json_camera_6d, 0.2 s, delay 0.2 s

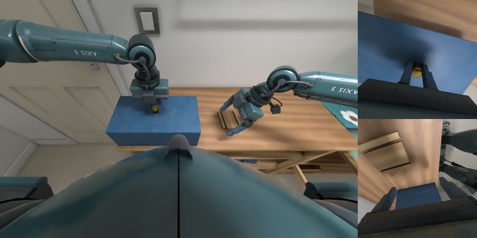R 189 4 473, -42 54 73, 1 81 -59, 110. L -89 -38 455, 0 58 81, 100 0 1, 25. Base. Head 0 54. Camera 475, 0 -59 -81
{"right": {"position": [0.189, 0.004, 0.473], "rotation": [0.906, 0.242, 0.348, 0.012, 0.806, -0.592], "gripper": 0.110}, "left": {"position": [-0.089, -0.038, 0.455], "rotation": [-0.004, -0.813, 0.582, 1.000, -0.002, 0.005], "gripper": 0.025}, "base": [0.000, 0.000, 0.000], "head": [-0.001, 0.942]}

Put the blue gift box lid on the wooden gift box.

{"right": {"position": [0.189, 0.004, 0.473], "rotation": [0.906, 0.242, 0.348, 0.012, 0.806, -0.592], "gripper": 0.110}, "left": {"position": [-0.089, -0.035, 0.458], "rotation": [-0.004, -0.813, 0.582, 1.000, -0.002, 0.006], "gripper": 0.055}, "base": [0.000, 0.000, 0.000], "head": [-0.001, 0.942]}
